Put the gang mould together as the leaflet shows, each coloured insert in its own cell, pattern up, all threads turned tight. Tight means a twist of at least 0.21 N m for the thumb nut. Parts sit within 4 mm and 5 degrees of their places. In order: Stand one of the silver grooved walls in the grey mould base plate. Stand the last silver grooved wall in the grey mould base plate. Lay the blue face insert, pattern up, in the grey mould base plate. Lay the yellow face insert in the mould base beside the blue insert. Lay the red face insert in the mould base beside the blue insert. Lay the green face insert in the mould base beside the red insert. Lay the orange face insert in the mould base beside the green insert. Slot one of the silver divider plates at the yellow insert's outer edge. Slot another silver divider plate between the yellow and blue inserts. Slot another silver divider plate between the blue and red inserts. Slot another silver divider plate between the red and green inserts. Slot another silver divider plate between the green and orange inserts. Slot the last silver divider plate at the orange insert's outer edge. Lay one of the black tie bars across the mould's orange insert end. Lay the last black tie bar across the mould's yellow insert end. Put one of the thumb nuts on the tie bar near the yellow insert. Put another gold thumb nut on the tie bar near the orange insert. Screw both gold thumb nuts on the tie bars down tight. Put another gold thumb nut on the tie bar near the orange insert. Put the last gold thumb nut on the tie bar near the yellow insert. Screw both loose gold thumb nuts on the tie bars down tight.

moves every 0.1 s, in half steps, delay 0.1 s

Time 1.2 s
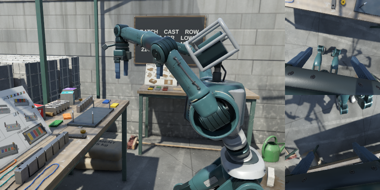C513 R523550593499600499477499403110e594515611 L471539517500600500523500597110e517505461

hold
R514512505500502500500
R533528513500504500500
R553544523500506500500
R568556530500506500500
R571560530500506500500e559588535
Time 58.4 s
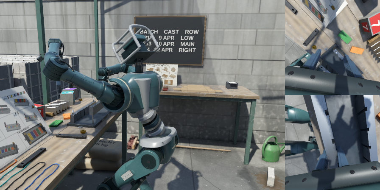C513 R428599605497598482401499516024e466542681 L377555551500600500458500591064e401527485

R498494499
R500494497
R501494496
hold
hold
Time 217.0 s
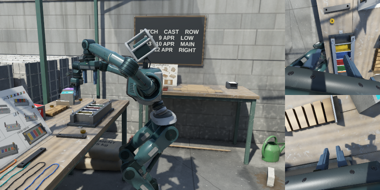C513 R369592647487599502515500599021e413542711 L421555560500600500413500548064e479527521

R404504539501500508500
R408508537503500510500
R429516526501500508500
R452524516501500506500
R477518507
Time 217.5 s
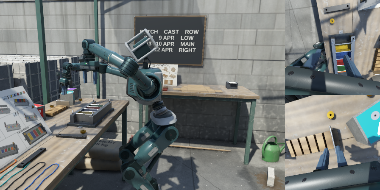C513 R345594657480598503516500599021e411546706 L421555560500600500412500548064e479527521

hold
R500500500
hold
R500504500
R500522500
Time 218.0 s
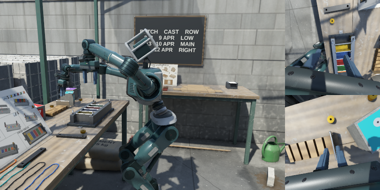C513 R342597658479598503515500599021e411548705 L421555560500600500413500548064e479527521

R499542502
R499546502
R500538500
R501530498
R500526500
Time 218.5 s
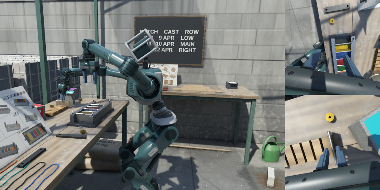C513 R341606659479598503516500599021e410552706 L421555560500600500413500548064e479527521

R500526500
R500524500
R500514500
hold
hold
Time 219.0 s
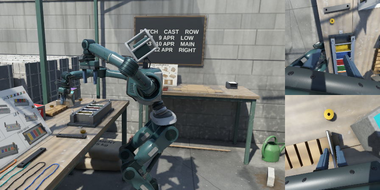C513 R342612659479598503515500599021e410555706 L421555560500600500413500548064e479527521

R500500500500500500480
hold
hold
hold
R500496500
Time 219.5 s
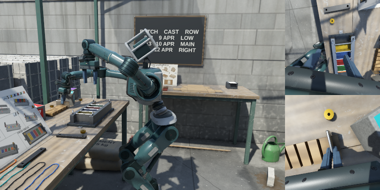C513 R342612659479598503515500599006e410555706 L421555560500600500413500548064e479527521

R500474500
R500448500
R501432498
R504426498
R518420496e511456506
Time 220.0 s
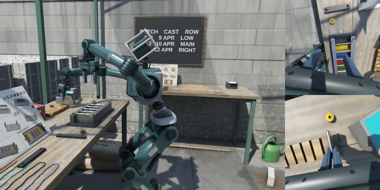C513 R342603659479598503516500599006e411551706 L421555560500600500412500548064e479527521

R539422492e515454519
R563436488e515458529
R580454481e518466539
R592470480500500500500e518472542
R596482481
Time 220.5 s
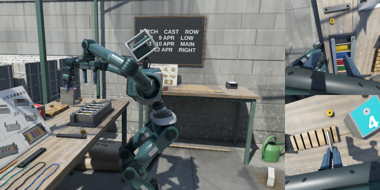C513 R354585656478598503515500599006e414540712 L421555560500600500413500548064e479527521

R597488479500500500500
R597490479
R600492479
R598492478
R598492478
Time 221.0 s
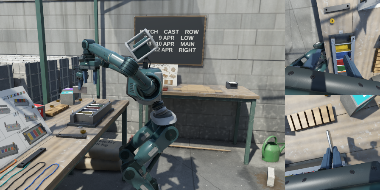C513 R381582650478597503515500599006e418535719 L421555560500600500413500548064e479527521

R598496478e510478497
R598504478e507478491
R596514478500500500500e502484484
R584534479e498494480
R572554482
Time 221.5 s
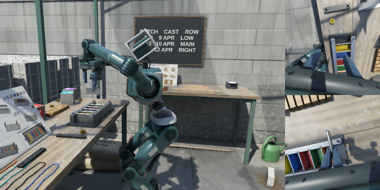C513 R408582645478597503515500599006e420530718 L421555560500600500413500548064e479527521

R547558488
R521548493
R507526498
R502508501
hold
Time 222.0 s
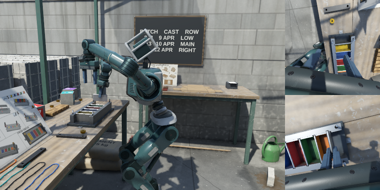C513 R419595642479598503516500599006e418532714 L421555560500600500413500548064e479527521

hold
R498500499
R498504499500498500500
R498508499
R498508499
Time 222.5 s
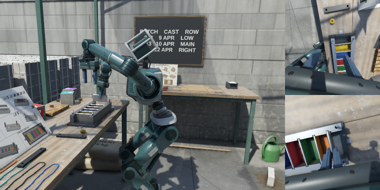C513 R418596642479598503515500599006e417533714 L421555560500600500413500548064e479527521

R500508500
R500510500
R500510500
R500510500
R499512502
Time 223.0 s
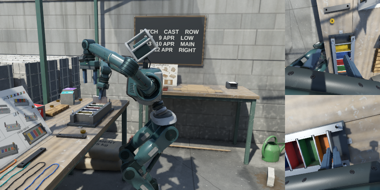C513 R418598642478598503515500599006e417534714 L421555560500600500413500548064e479527521

R500510500
R500510500
R500510500
R500510500
R500508500
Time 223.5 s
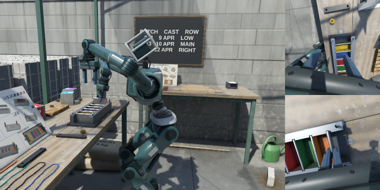C513 R418602642479598503515500599006e416536714 L421555560500600500412500548064e479527521

R500508500
R500510500
R500510500
R500510500
R500510500
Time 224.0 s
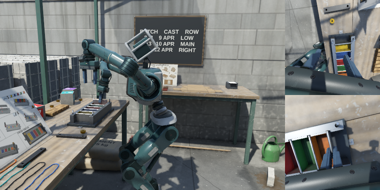C513 R418605642479598503515500599006e415537713 L421555560500600500413500548064e479527521

R498510499
R498508499
R500508500
R500510500
R500510500
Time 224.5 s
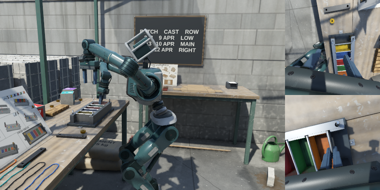C513 R418608642479598503515500599006e415539713 L421555560500600500413500548064e479527521

R500510500
R500510500
R500510500
R500508500
R500498500
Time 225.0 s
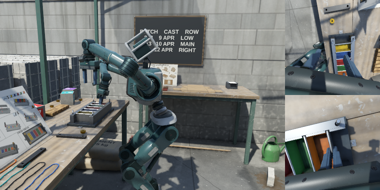C513 R418610642479598503515500599006e414541713 L421555561500600500413500548064e479527521

hold
hold
hold
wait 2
R500500500500500500515 L496510489500486500478
L491520475500468500500
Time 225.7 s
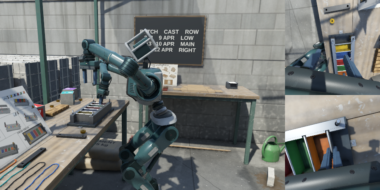C513 R418610642479598503515500599006e414540712 L421555560500600500412500548064e479527521

L487530465500452500500
R500494500 L483538457500442500500
R500472500 L482542451500436500500
R498452503501494498500 L481544450500434500500e510514490
R492450517500472497500 L481542450498434499500e509510492
